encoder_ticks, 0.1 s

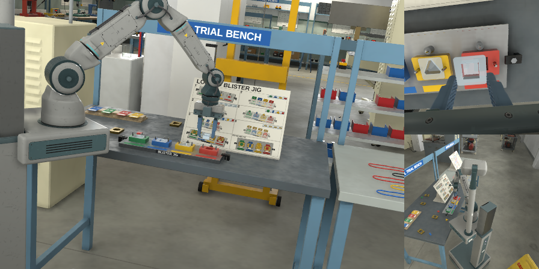R joints 14 43 -6 96 7 42 -59, 577 -170 935, 0 1 -100, 58 -82 -1, 45. Torso joints 593. Base. Camera -678 -1470 1423, 66 70 -26, 74 -66 11
2212,2535,1985,3142,2123,2521,1382,45,593,0,0,2048

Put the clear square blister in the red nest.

2235,2566,1987,3121,2121,2508,1364,39,593,0,0,2048
